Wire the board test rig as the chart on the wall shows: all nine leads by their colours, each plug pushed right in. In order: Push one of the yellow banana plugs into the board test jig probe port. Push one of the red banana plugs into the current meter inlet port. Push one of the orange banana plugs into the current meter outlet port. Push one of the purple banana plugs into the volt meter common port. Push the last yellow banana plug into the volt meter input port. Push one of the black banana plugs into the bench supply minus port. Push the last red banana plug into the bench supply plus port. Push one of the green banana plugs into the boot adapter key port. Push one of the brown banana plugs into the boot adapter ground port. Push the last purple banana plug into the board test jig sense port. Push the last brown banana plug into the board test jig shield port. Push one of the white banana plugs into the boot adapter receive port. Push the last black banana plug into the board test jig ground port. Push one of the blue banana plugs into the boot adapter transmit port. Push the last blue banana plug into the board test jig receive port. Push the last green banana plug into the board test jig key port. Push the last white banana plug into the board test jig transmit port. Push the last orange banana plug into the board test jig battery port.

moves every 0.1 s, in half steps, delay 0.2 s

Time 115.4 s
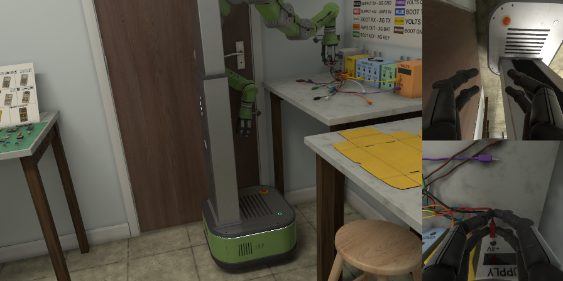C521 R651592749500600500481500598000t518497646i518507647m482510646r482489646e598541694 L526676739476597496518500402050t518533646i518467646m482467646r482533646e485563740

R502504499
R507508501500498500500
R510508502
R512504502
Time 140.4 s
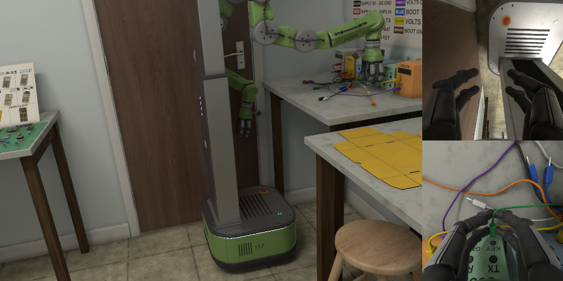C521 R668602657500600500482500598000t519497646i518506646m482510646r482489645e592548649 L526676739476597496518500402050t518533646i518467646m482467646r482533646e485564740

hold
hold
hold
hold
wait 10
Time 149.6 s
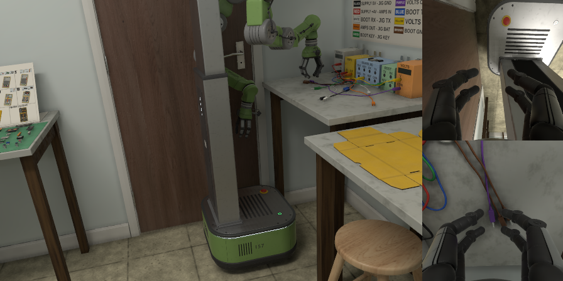C521 R622603733500600500402500483030t519478647i518523646m482523646r482477647e574547674 L526676739476597496518500402050t518533646i518467646m482467646r482533646e485564740

hold
hold
R493502483500474500500
R484504468500448500500
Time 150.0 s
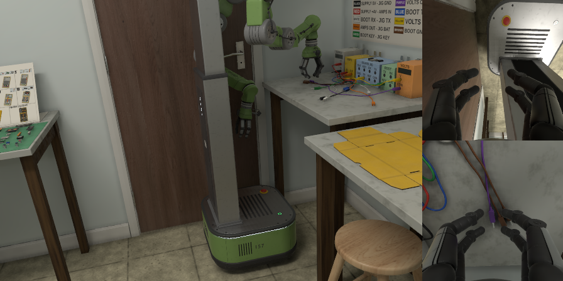C521 R622604733500600500402500483030t519478647i518523646m482523646r482477647e574547674 L526676739476597496518500402050t518533646i518467646m482467646r482533646e485564740

R480506463500436500500
R481506467500440500500
R489502481500462500500
R495500493500486500500
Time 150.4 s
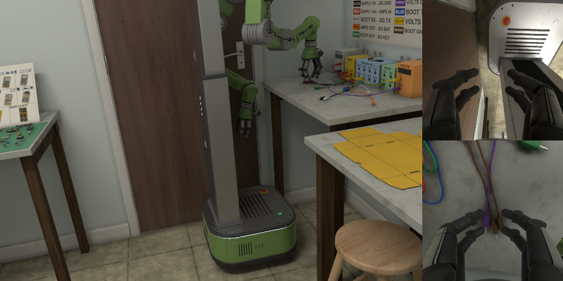C521 R620604728500600500411500454030t519478647i518523646m482523646r482477647e571548669 L526676739476597495518500402050t518533646i518467646m482467646r482533646e485564740

hold
hold
R499506483498500501500t500503500i500498501m500498500r500503500
R497514469t500504499i500497499m500496499r500504499
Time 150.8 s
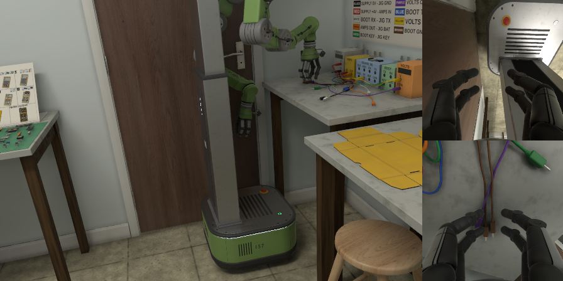C521 R619605726500600500420500440030t519478647i518523646m482523646r482477647e569548667 L526676739476597496518500402050t518533646i518467646m482467646r482533646e485564740

R498520475t500513495i500483494m500483494r500517494
R500520489t500501500i500499500m500499500r500501500
R499518498t500507498i500490497m500490497r500510497
R498514501t500495502i500506503m500506503r500494503
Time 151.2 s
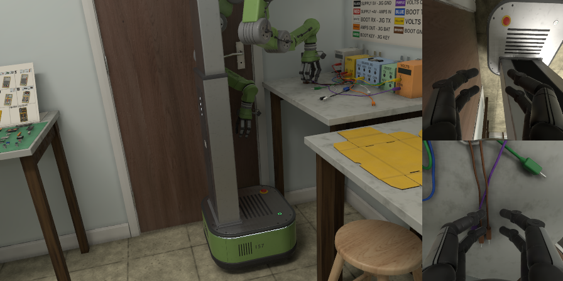C521 R618607722499600500420499439018t519484645i518517645m482517645r482483645e568549665 L526676739476597496518500402050t518533646i518467646m482467646r482533646e485564740

R494508496r500494502
R490506491r500491504
R483504486r500491504
R480504485r500492503
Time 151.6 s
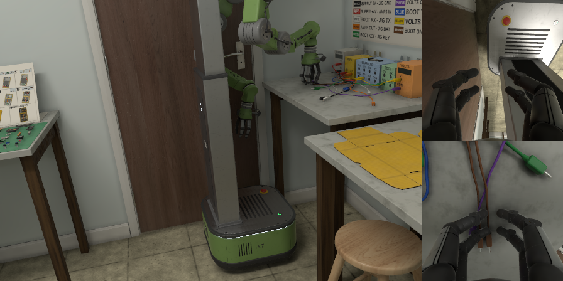C521 R618610722500600500420500440018t519483646i518517646m482516646r482487644e567550664 L526676739476597496518500402050t518533646i518467646m482467646r482533646e485564740

Rr500495502
R494510501e499494503 Le500502500
R498510510r500501501
R498508516r500501501
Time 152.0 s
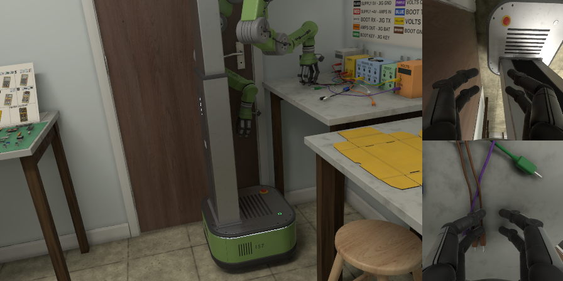C521 R615609720500600501420501440022t519481646i518519646m482519646r482476647e565551662 L526676739476597496518500402050t518533646i518467646m482467646r482533646e485564740

R494506520r500500501
R487506521498498501500r500499502
Rt500499501
R494504502
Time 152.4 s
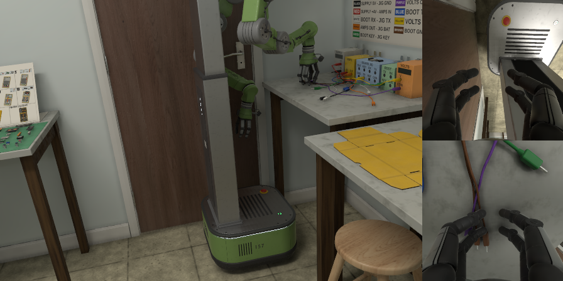C521 R616610723500600500420500440022t519482646i518519646m482519646r482481646e566550664 L526676739476597496518500402050t518533646i518467646m482467646r482533646e485564740

Rt499499501r500497502
hold
Rr500497501
R497498499
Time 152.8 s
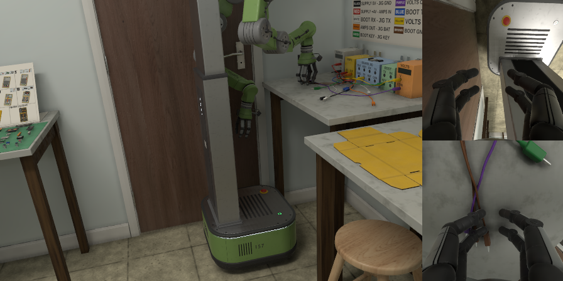C521 R615609725500600500421500439022t518481647i518519646m482519646r482482647e566549665 L526676739476597496518500402050t518533646i518467646m482467646r482533646e485564740

R497490503496498500500r500496501
R492482521484492489500
R483478540476486480500
R475484552472480475500t501500499r500500499
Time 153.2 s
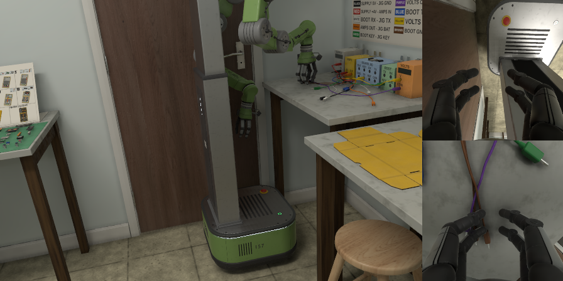C521 R614608725501600498421500438023t518481647i518519646m482519646r482479648e566549665 L526676739476597496518500402050t518533646i518467646m482467646r482533646e485564740

R474494551474480476500r500501499
R483504531485486485500r500502499
R493514509
R499518498r500502500
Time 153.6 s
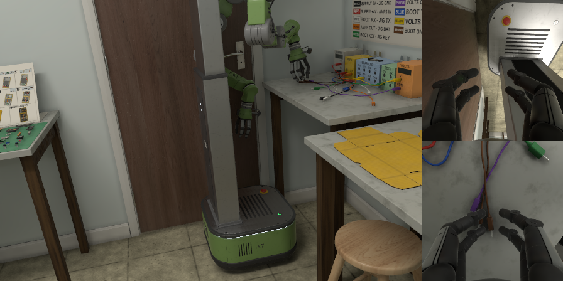C521 R610606735519596481430499429023t519481646i518519646m482519646r482479647e566545676 L526676739476597496518500402050t518533646i518467646m482467646r482533646e485564740

R500512496
R496506491
R494504487
R499504483505500507500
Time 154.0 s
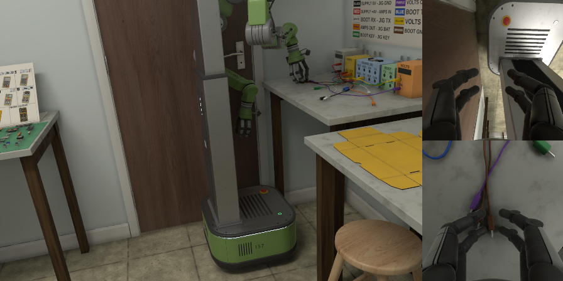C521 R610608735520596480431500428022t519481646i518519646m482519646r482481647e565546678 L526676739476597496518500402050t518533646i518467646m482467646r482533646e485564740

R508506479513500516500t499500501
R516510478525502526500
R518512481531502532500
R512506488523500523500
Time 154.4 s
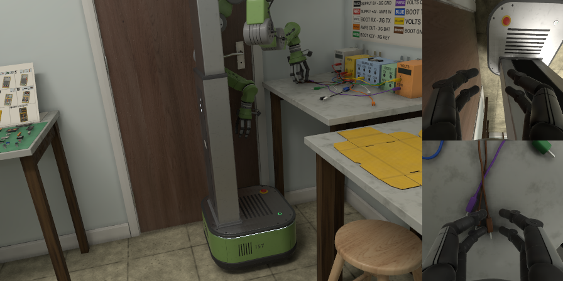C521 R610609733513598487431500428021t518482646i518519646m482519646r482481647e565547674 L526676739476597495518500402050t518533646i518467646m482467646r482533646e485564740

Rr500499500
Rt501500500
R499500498
hold
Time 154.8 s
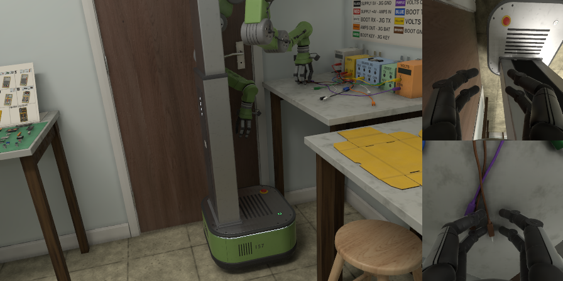C521 R612610731500600500431500428022t518481647i518519646m482519646r482482647e567549669 L526676739476597496518500402050t518533646i518467646m482467646r482533646e485564740

hold
Rt500501500
R504502498t500506500i500495500m500495500r500505500
R506504499
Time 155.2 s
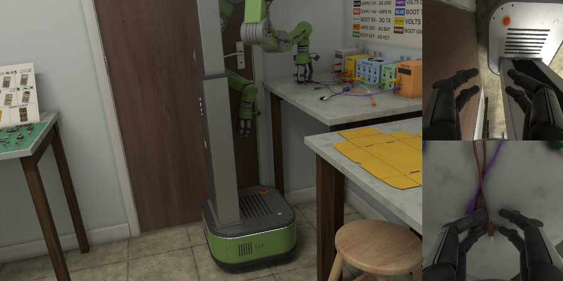C521 R612610731500600500431500428022t519481647i518519646m482519646r482481646e567549668 L526676739476597496518500402050t518533646i518467646m482467646r482533646e485564740

R506506499t500506500i500495500m500495500r500505500
Rt500506500i500495500m500495500r500505500
Rt500505500i500495500m500495500r500505500
R498508496t500506500i500495500m500495500r500505500
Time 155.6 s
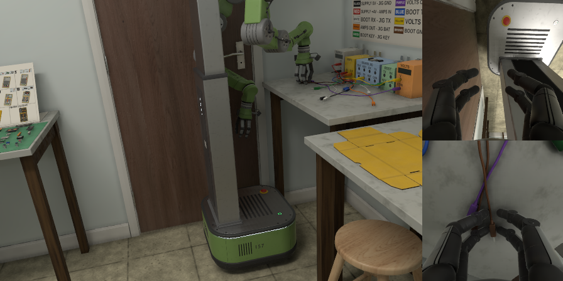C521 R613610731500600500431500428011t519487647i518514647m482514646r482486646e568549669 L526676739476597496518500402050t518533646i518467646m482467646r482533646e485564740

Rt500506500i500495500m500500499r500500499
Rt500506500i500495500
Rt500506500i500494500
Rt500506499i500493499
